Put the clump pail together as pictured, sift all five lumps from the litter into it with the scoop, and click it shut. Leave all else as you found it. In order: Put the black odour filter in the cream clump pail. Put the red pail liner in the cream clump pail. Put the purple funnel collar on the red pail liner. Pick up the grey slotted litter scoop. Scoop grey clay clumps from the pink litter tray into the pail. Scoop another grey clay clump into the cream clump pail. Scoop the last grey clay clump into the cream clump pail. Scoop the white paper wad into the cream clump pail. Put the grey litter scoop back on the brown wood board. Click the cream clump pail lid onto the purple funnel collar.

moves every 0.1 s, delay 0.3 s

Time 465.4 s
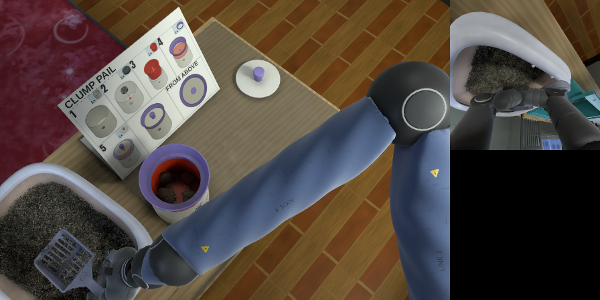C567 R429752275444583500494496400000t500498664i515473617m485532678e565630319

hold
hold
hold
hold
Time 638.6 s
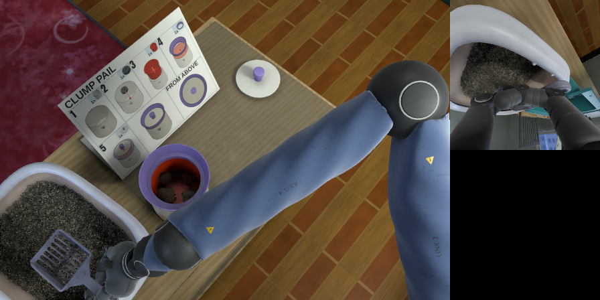C567 R428752276442581494497491400000t500498664i515473619m485532679e569641327

hold
hold
hold
hold
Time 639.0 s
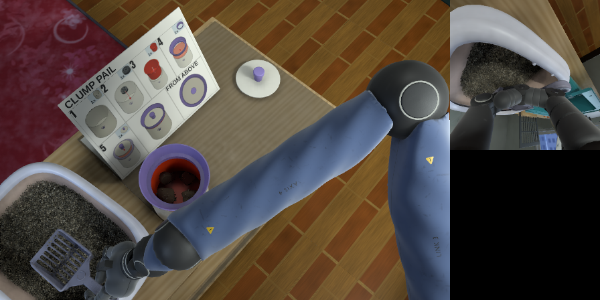C567 R428752276442581494497491400000t500498664i515473619m485532679e569641327

hold
hold
hold
R490494503496499493500
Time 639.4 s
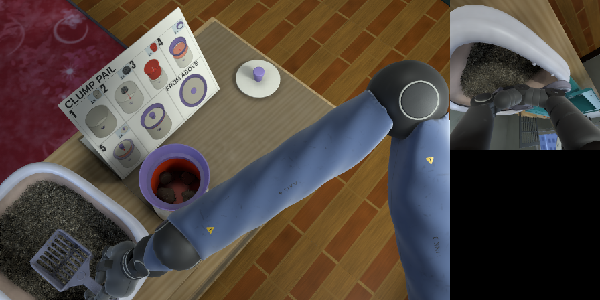C567 R428752276442581494497491400000t500498664i515473619m485532679e569641327

R480488508492498487500
R474485510490497484500e471496489
R474486509490497484500e466497487
R474485509490498484500e462499485
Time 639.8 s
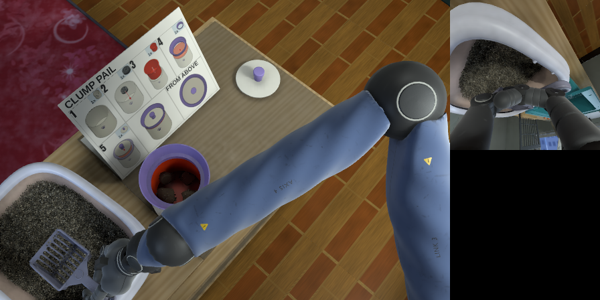C567 R424750278449585488497485401000t500498664i515473619m485532679e565640325

R475486510490498484500e458501483
R475486510490498484500e454502480
R475486509490498485500e449502476
R475487509490498484500
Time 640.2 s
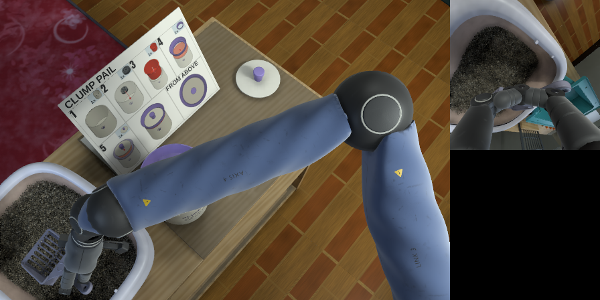C567 R414745283470592473496470405000t500498664i515473619m485532679e549639319

R476488509490497484500
R476491508491498485500
R478495507493498487500
R485505504495498492500
